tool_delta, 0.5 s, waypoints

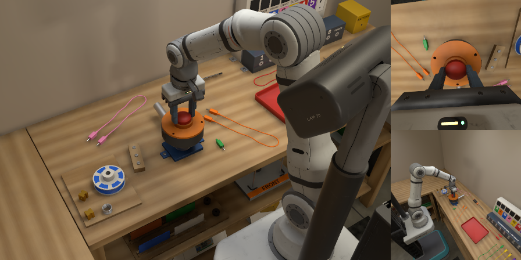R -12 936 989, 0 100 1, -85 0 -52, 45. Base. Camera 1920, 2 71 71, 100 -2 0

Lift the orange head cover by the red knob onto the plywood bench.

R503503468500500500490 B500500500
